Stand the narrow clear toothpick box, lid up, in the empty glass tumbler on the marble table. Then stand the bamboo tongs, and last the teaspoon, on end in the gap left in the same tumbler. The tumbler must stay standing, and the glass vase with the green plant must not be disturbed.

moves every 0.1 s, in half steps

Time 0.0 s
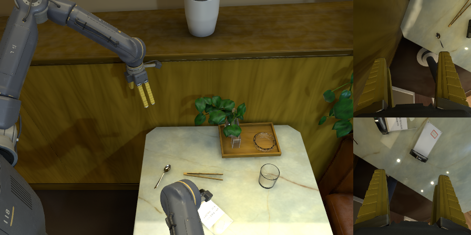C549 R491728324500600500553500415110e497656239 L448711462500600500553500415110e375606467

L500500500500500500460
L494494498499500498460
L487484494498502493460
L474468490494504486500
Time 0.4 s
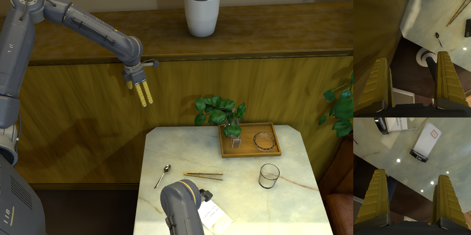C549 R491728324500600500553500415110e497656239 L446708461504600499552497415102e372605468

L461450484492506479460
L452438479490506472460
L449434476488508469469
L449436476488508471500e355564526
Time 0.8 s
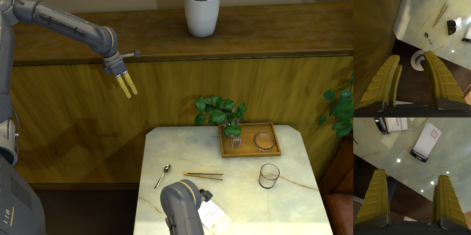C549 R491728324500600500553500415110e497657239 L436695457524597491545480413053e344609473

L450438479487506473500e364602530
L456444481488506476500e386632531
L465456485491506481500e424632525
L472466488494504486500e456626520
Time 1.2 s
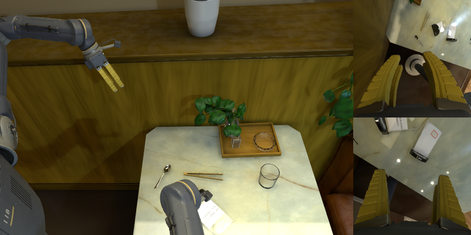C549 R491728324500600500553500415110e497657239 L427684453540590482536467413053e320634479

L474468488493504488500e480638519
L474468488493504488500e505662518
L472462488492504485500e524670509
L466456488493504481500e523640499
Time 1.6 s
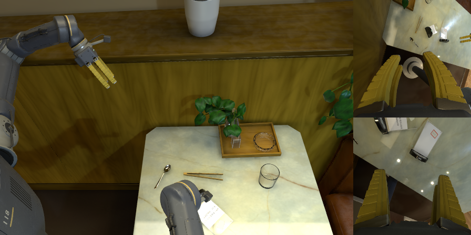C549 R491728324500600500553500415110e497656239 L424679451547586479532462413053e319662482

L498506506499500502500
hold
L498500499
hold
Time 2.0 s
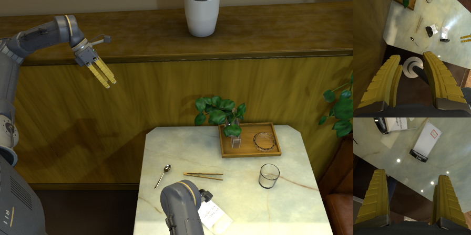C549 R491728324500600500553500415110e497656239 L423678451546586480532462413053e319661482

hold
L499498502500500500500
L501490498
L499484496
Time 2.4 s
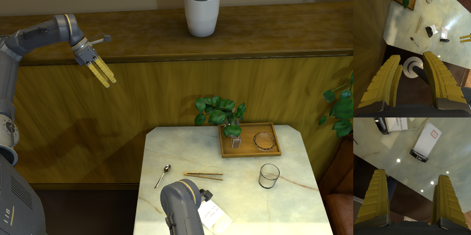C549 R491728324500600500553500415110e497656239 L423677451546586480532462413053e318659482

L500484494
L501494498
hold
hold
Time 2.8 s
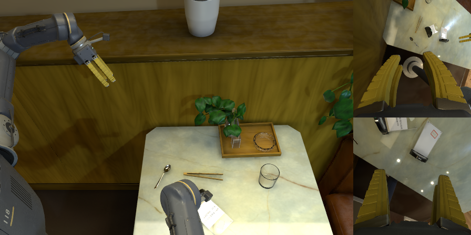C549 R491728324500600500553500415110e497656239 L423675450546586480532462413053e318655481

hold
hold
L500498500
L500496500
L500492500498498499500
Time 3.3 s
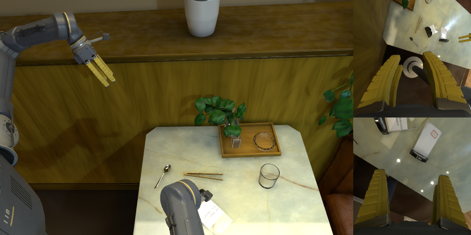C549 R491728324500600500553500415110e497656239 L423675450546586480532462413053e317654481

L502488499497496497500
L502486499497496497500
L502482501495496496500e496494499
L502478501493494496500
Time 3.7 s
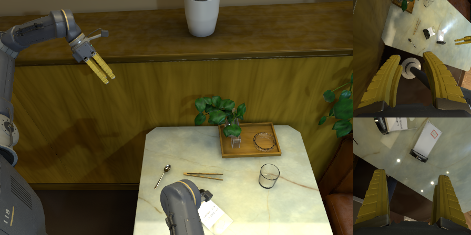C549 R491728324500600500553500415110e497656239 L424672450549585479534459415053e317654481

L502474499493494494500
L502472499493494496500e492490498
L502468501493492496500e489480495
L502466501492490493500e489488495
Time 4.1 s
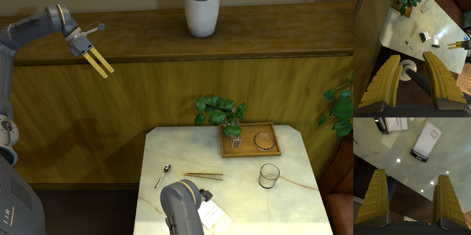C549 R491728324500600500553500415110e497656239 L424665450554581477537453420053e316653481

L502464499490492493500
L500460500490492493500e490496497
L498458499488490492500e490498497
L498458499488490490500e488500497
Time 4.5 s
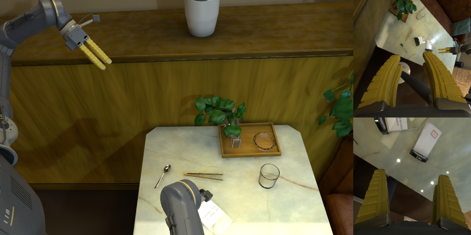C549 R491728324500600500553500415110e497656239 L424658450559577475539445426053e314651480

L498456501488490490500e488496497
L496456501488490492500e487496496
L494456500486490492500e487498494
L494454500484490489500e485500495
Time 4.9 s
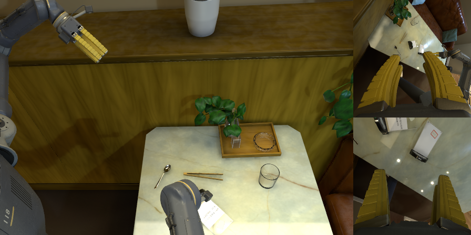C549 R491728324500600500553500415110e497656239 L423647450567569472541435436053e311651479

L491454502486492490500e485500494
L491456502486492492500e487500494
L489456501486492492500e487502494
L489458503484492491500e485504494
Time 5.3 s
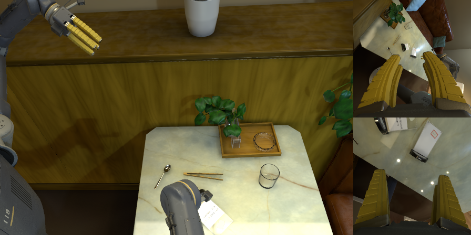C549 R491728324500600500553500415110e497656239 L421638450572562470540427445053e308651478

L489460503484492489500e485504494
L489462503486494490500e487506496
L487464502488494492500e488504497
L487466502488494492500e490504497
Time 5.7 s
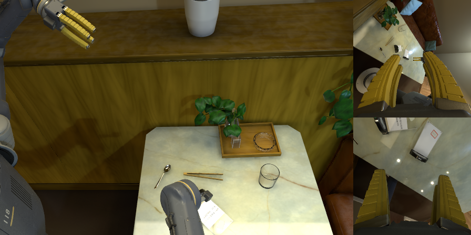C549 R491728324500600500553500415110e497656239 L418630451578554467537419455053e305652477

L489468503488496492500e490506497
L489472503490496493500e492506498
L489476501491496495500e492504498
L492478500491498495500e494504498
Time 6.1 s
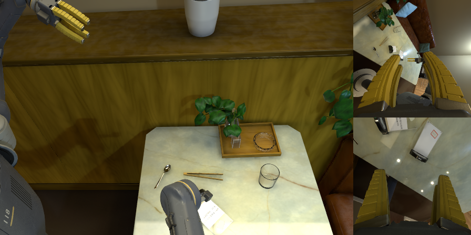C549 R491728324500600500553500415110e497656239 L416624452581547466534414463053e303653476

L494482500491498495500e494504498
L493486502493498496500e494504498
L493490502e496504499
L498492501499500498500e498502499
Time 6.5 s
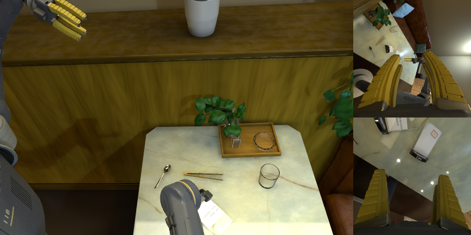C549 R491728324500600500553500415110e497656239 L414620452583543465532411468053e302654476

L500496500e500502500
hold
hold
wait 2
L504504499
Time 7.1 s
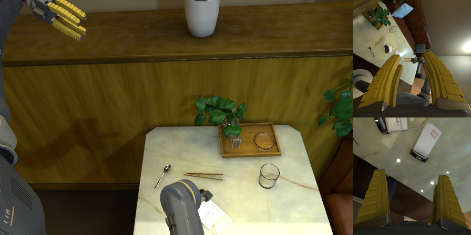C549 R491728324500600500553500415110e497656239 L414620452583542465532411468053e302654476

L511508499499502502500
L520514497501504502500
L527522493505504504500
L536528490507506504500
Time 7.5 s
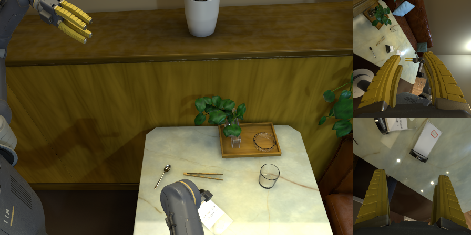C549 R491728324500600500553500415110e497656239 L418623451582544463532412466053e306655477

L544534486507508506500
L553540482508508507500
L559542476512510508500
L564546469516512509500e579502521
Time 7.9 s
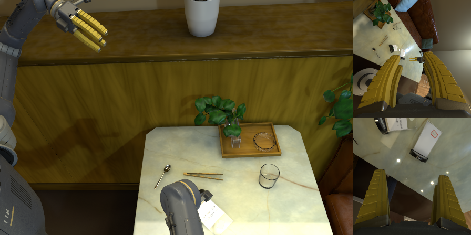C549 R491728324500600500553500415110e497656239 L431632446576552461534417456053e318656482

L570550462518514510500e580494518
L575552451522516509500e593486517
L579554446524516509500e598482513
L573552444526516510500e600478509
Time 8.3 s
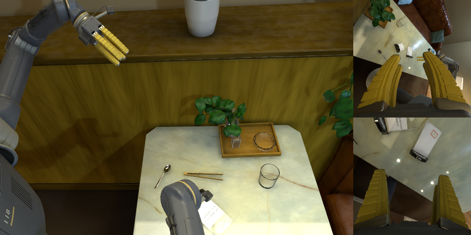C549 R491728324500600500553500415110e497656239 L446643436568563462534428439053e337654485

L570550439531518509500e604470502
L571550438535518508500e604462495
L565548436538518507500e602456488
L561544437540518506500e601450482
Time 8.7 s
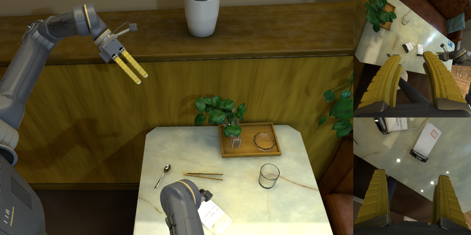C549 R491728324500600500553500415110e497656239 L461654423558576472528449419053e359646484

L558542438542518506500e597444475
L551540442543516504500e591438469
L545536449543516502500e584436462
L540532456546516501500e578434456
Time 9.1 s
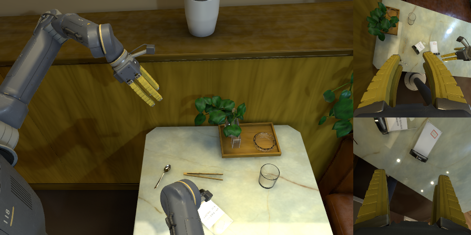C549 R491728324500600500553500415110e497656239 L472663411553584491517479404053e380634478

L537526461546516499500e572432453
L533522466546516499500e565432448
L529518473544514499500e558432446
L527512479542512498500e549436446
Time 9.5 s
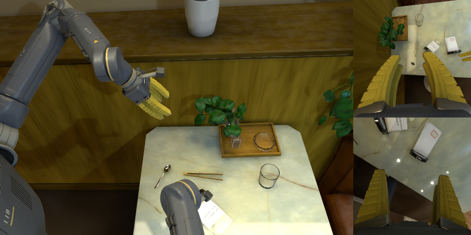C549 R491728324500600500553500415110e497656239 L478667405554583511507508401053e394619467

L524506484538510497500e541440445
L520504489537510496500e534446448
L517502492534510498500e529450452
L514500496530508498500e524456455
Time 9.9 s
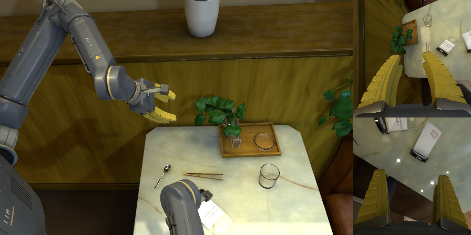C549 R491728324500600500553500415110e497656239 L483668402557577529500535406053e402607456

L511498497526506497500e518462460
L509496498521504498500e514470467
L506496500515504498500e510478474
L504498499511502499500e505484483
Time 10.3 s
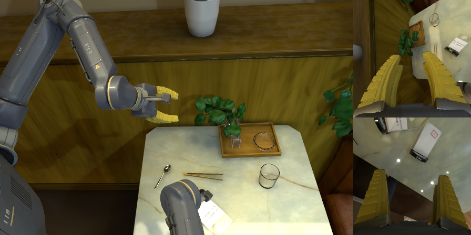C549 R491728324500600500553500415110e497656239 L485667402560570539497551414053e405601448

L502500499506502500500e505492489
hold
hold
hold
hold
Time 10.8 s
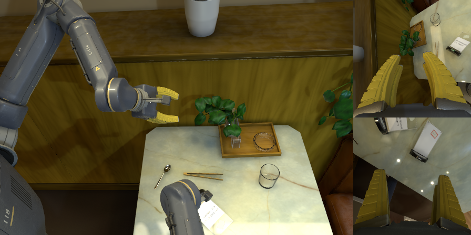C549 R491728324500600500553500415110e497656239 L485667401560569540497552415053e406600447

L509512498502502499500
L520530497505506497500
L537556494511512497500
L550574494514516496500
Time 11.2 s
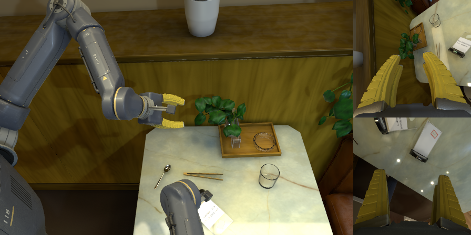C549 R491728324500600500553500415110e497656239 L491676401564566540493557418053e411604446

L556586494512516495500
L555592498510514495500
L551594503504510493500
L550596508496508493500
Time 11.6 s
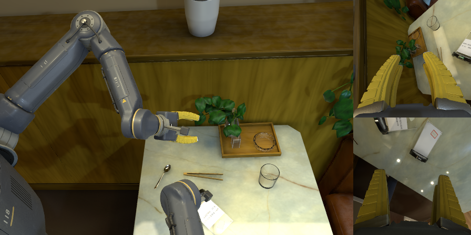C549 R491728324500600500553500415110e497656239 L503695401569561538488562422053e423621447

L547596516490506491500
L544598521488504492500
L541598523484500491500e505594526
L540598527480498490500e499590525
